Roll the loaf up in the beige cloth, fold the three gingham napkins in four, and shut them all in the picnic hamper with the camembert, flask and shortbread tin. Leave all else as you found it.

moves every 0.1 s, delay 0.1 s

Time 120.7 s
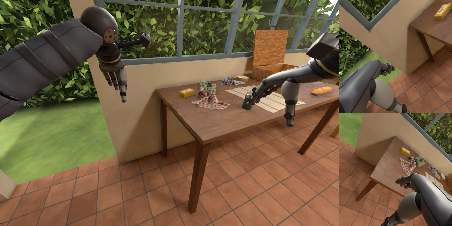C531 R571546329500600500470500595096t515488623i521606624m504606625r487607622l472604602e625518244 L459545361500600500530500405096t515512623i521394624m504394625r487393622l472396602e414532286 E483531

hold
E491501
E467505
E433509
E400514
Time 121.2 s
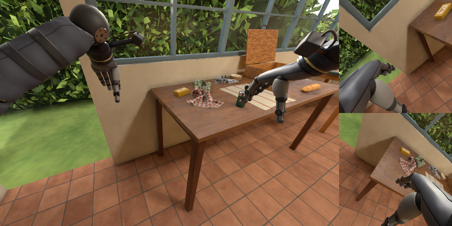C532 R563546334500600500463500593096t515488623i521606624m504606625r487607622l472604602e623518253 L450545358500600500537500407096t515512623i521394624m504394625r487393622l472396602e410531280 E479531

E376517
E366518
E371518
E391515
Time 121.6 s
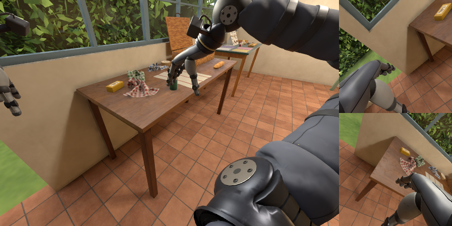C535 R512544351500600500427500568096t515488623i521606624m504606625r487607622l472604602e601516303 L399544323500600500573500432096t515512623i521394624m504394625r487393622l472396602e396530236 E453535

E424510
hold
hold
hold
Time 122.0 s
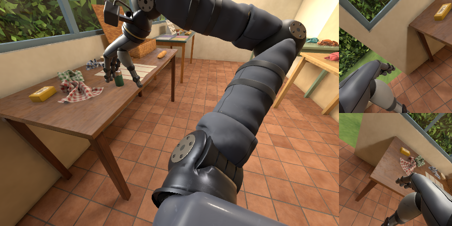C538 R463543345500600500406500535096t515488623i521606624m504606625r487607622l472604602e564515336 L370542277500600500594500465096t515512623i521394624m504394625r487393622l472396602e401529195 E431538

hold
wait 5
Re501498500 Le499499499
hold
Re501496501 Le498497498
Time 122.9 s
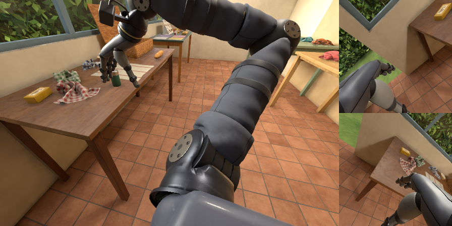C538 R462544345500600500406500534096t515488623i521606624m504606625r487607622l472604602e563515337 L370543275500600500594500466096t515512623i521394624m504394625r487393622l472396602e402529194 E430538

Re502495502 Le497497497
Re502493501 Le497496497
R500501500e502493501 L500501500e497496497
Re502492501 L500501500e497495497
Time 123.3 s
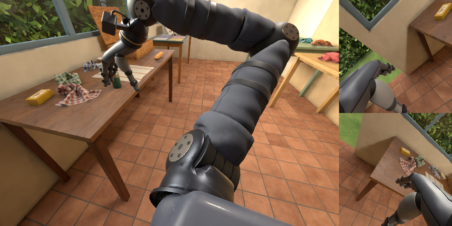C538 R462547345500600500406500534096t515488623i521606624m504606625r487607622l472604602e564516337 L369546275500600500594500466096t515512623i521394624m504394625r487393622l472396602e401531193 E430538

Re502491501 Le497494497
Re502490501 Le497494497
Re502488501 Le497493496
Re502487501 Le497492496
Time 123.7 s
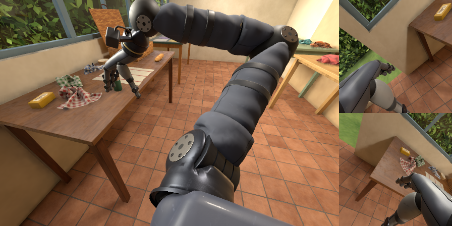C538 R462553345500600499406500534096t515488623i521606624m504606625r487607622l472604602e564518338 L369552275500600500594500466096t515512623i521394624m504394625r487393622l472396602e400534192 E430538

Re502486501 Le497492496
Re502485501 Le497492496
Re502483501 Le497492496
Re502482500 Le497491496
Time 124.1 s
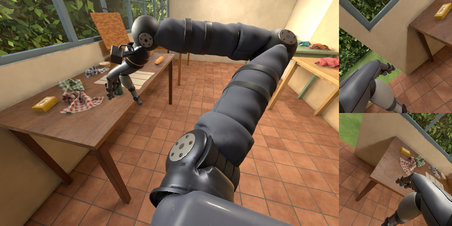C538 R462561345500600500406500534096t515488623i521606624m504606625r487607622l472604602e565520338 L369560275500600500594500466096t515512623i521394624m504394625r487393622l472396602e398539190 E430538

Re501482500 Le497491496
Re501482501 Le498491497
Re500481501 Le498491497
Re500480501 Le498491497
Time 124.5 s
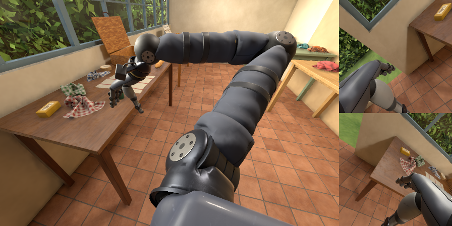C538 R462569345500600499406500534096t515488623i521606624m504606625r487607622l472604602e566521338 L369569275500600500594500466096t515512623i521394624m504394625r487393622l472396602e397543189 E430538

Re499480501 Le498491497
Re498480502 Le498491497
Re498479502 Le498490497
Re497479503 Le499490497
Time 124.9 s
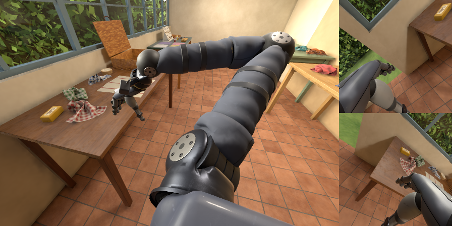C538 R462578345500600500406500534096t515488623i521606624m504606625r487607622l472604602e565521339 L369578275500600500594500466096t515512623i521394624m504394625r487393622l472396602e396548188 E430538

Re497479503 Le499490497
Re496480504 Le499490498
Re496481505 Le499490498
Re495481505 Le499490498
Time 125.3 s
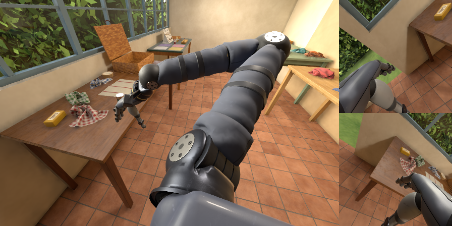C538 R462588345500600500406500534096t515488623i521606624m504606625r487607622l472604602e564522340 L369587275500600500594500466096t515512623i521394624m504394625r487393622l472396602e396553187 E430538

Re495483506 Le500490498
Re495484507 Le500490498
Re495484507 Le500489498
Re495486507 Le500490498
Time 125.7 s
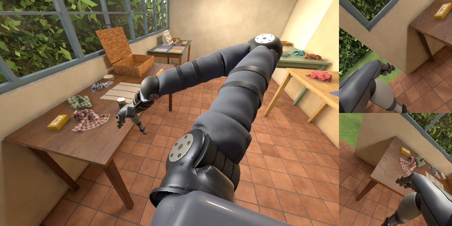C538 R462596345500600499406500534096t515488623i521606624m504606625r487607622l472604602e562522343 L369595275500600500594500466096t515512623i521394624m504394625r487393622l472396602e396557186 E430538

Re495488508 Le500491499
Re495489508 Le500490499
Re495490508 Le501490499
Re495491508 Le501490499
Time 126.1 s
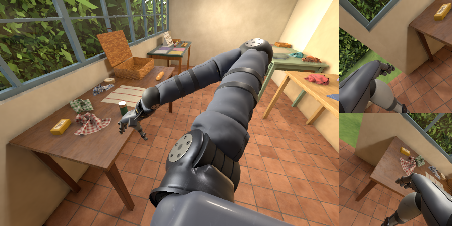C538 R462605345500600500406500534096t515488623i521606624m504606625r487607622l472604602e559526346 L369605275500600500594500466096t515512623i521394624m504394625r487393622l472396602e396562186 E430538

Re496492507 Le501491499
Re497494506 Le501492499
Re497495504 Le501494500
Re498495504 L500499500e501495500
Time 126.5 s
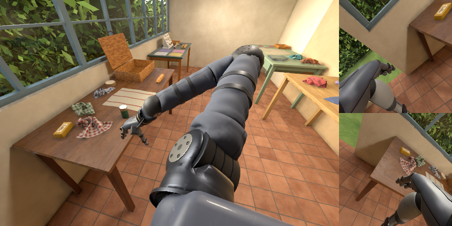C538 R462613345500600500406500534096t515488623i521606624m504606625r487607622l472604602e558531350 L369612275500600500594500466096t515512623i521394624m504394625r487393622l472396602e396566185 E430538

Re498496503 Le501495500
R500498500e499496502 Le500495500
Re499497502 Le500497500
hold
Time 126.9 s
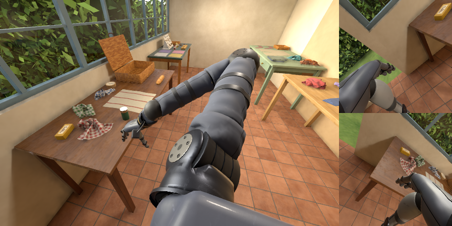C538 R462617345500600500406500534096t515488623i521606624m504606625r487607622l472604602e557533351 L369616275500600500594500466096t515512623i521394624m504394625r487393622l472396602e396567185 E430538

L500499500
hold
hold
hold
hold
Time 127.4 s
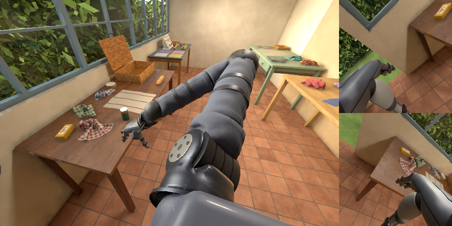C538 R462618345500600500406500534096t515488623i521606624m504606625r487607622l472604602e556533351 L369617275500600500594500466096t515512623i521394624m504394625r487393622l472396602e396568185 E430538

L501500499
L503501497501501498500
L505504494502501496500e501510490
L507505490503501495500e503520486
L509506486504501493500e505526481
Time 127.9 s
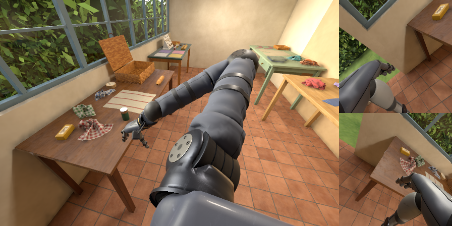C538 R462618345500600500406500534096t515488623i521606624m504606625r487607622l472604602e556533351 L371618274503600501594498465096t515512623i521394624m504394625r487393622l472396602e396570183 E430538

L509506481505502492500e507529475
L508506475506502492500e510532470
L506505469506501493500e513533466
L504505462506500494500e517533463
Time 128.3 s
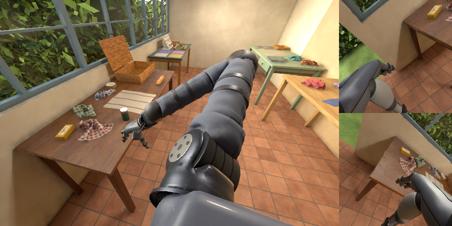C538 R462618345500600500406500534096t515488623i521606624m504606625r487607622l472604602e556534351 L375621265515598510592490462096t515512623i521394624m504394625r487393622l472396602e400583173 E430538

L502504455505499496500e522532459
L500502449504498498500e526529457
L499501443503498499500e529525456
L499500440501498501500e531520456
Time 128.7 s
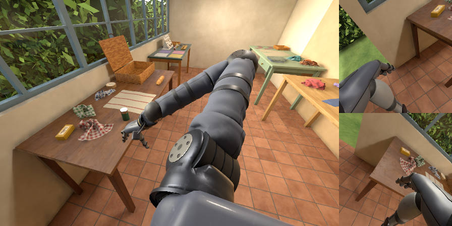C538 R462618345500600500406500534096t515488623i521606624m504606625r487607622l472604602e556534351 L376622245519597517592488463096t515512623i521394624m504394625r487393622l472396602e409597156 E430538

L500499438499498503500e532514457
L502497439497498505500e532509459
L504495442495498506500e530504463
L505493447493499506500e528499467
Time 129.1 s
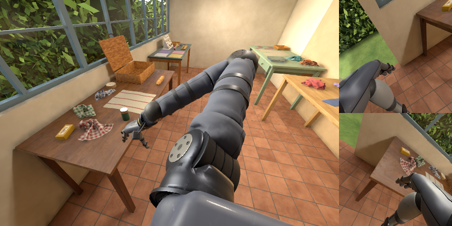C538 R462618345500600500406500534096t515488623i521606624m504606625r487607622l472604602e556534352 L376621219513598516594493466096t515512623i521394624m504394625r487393622l472396602e423603137 E430538

L506492453492500506500e524495471
L506491460492500506500e520493476
L506492468493501505500e516493481
L505493476494501504500e513494485
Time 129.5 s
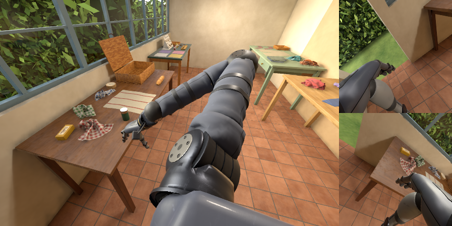C538 R462618345500600500406500534096t515488623i521606624m504606625r487607622l472604602e556534352 L378618199503600506594499467096t515512623i521394624m504394625r487393622l472396602e434602124 E430538

L504495484496501503500e509495490
L502497491497500501500e504497495
hold
hold
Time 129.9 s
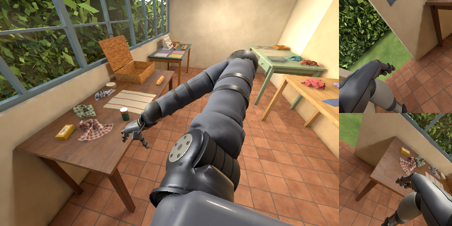C538 R462618345500600500406500534096t515488623i521606624m504606625r487607622l472604602e556534352 L380616193500600500594500466096t515512623i521394624m504394625r487393622l472396602e438600119 E430538

L500500500500500500500
hold
hold
R499500499
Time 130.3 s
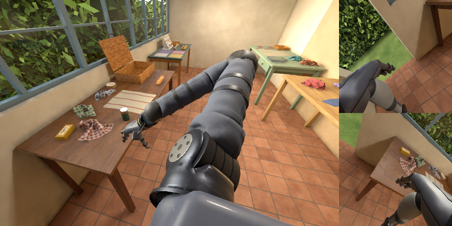C538 R462618345500600500406500534096t515488623i521606624m504606625r487607622l472604602e556534352 L380616193500600500594500466096t515512623i521394624m504394625r487393622l472396602e438600119 E430538

R494501498501498500500
R488501497502496500500
R483501495503495499500
R478501493504495499500
